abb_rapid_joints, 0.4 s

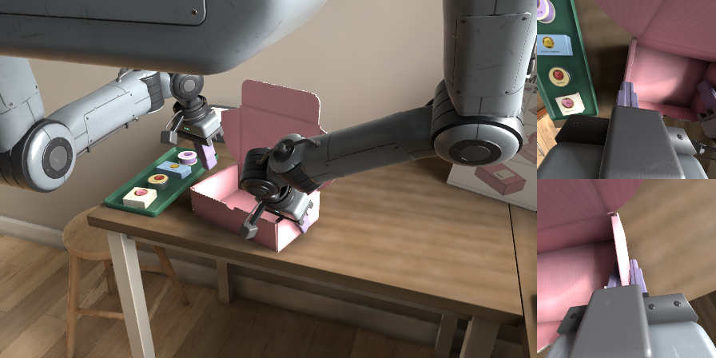R joints 36 12 -94 75 -4 -72 111, 442 -14 745, 56 -16 -82, -29 -96 -1, 15. L joints 2 2 2 94 -40 -79 21, 485 208 830, 26 -8 -96, -28 -96 0, 0. Torso joints 678. Base. Camera -336 -243 1289, 82 31 -48, 35 -94 -1
T_ROB_R: MoveAbsJ [35.8,12.3,-93.6,75.4,-4.1,-72.1,111.2], vmax, fine, tool0;
T_ROB_R: g_MoveTo 14.8;
T_ROB_L: MoveAbsJ [2.1,2.1,2.4,94.4,-39.6,-78.9,21.4], vmax, fine, tool0;
T_ROB_L: g_MoveTo 0.0;
Set_torso [678.4];
Set_base [0.0,0.0,0.0];

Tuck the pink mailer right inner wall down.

T_ROB_R: MoveAbsJ [36.0,11.0,-95.7,72.6,-2.6,-70.9,111.6], vmax, fine, tool0;
T_ROB_R: g_MoveTo 21.9;
T_ROB_L: MoveAbsJ [2.0,2.0,2.8,94.7,-39.9,-79.2,21.3], vmax, fine, tool0;
T_ROB_L: g_MoveTo 0.5;
Set_torso [677.1];
Set_base [0.1,0.0,0.0];
